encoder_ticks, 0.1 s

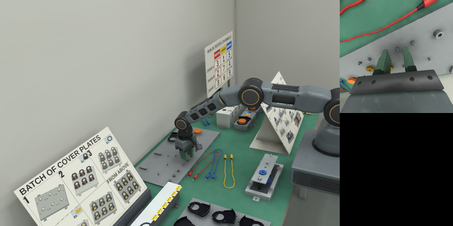R joints -9 76 47 0 56 24, 663 94 40, 1 -1 -100, 26 97 0, 31. Torso joints 580. Base. Camera 24 1154 878, 50 -75 -44, -85 -51 -11
1947,2917,2586,2042,2687,2323,31,580,0,0,2048

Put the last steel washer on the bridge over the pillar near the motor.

1947,2917,2586,2043,2688,2323,31,580,38,0,2048
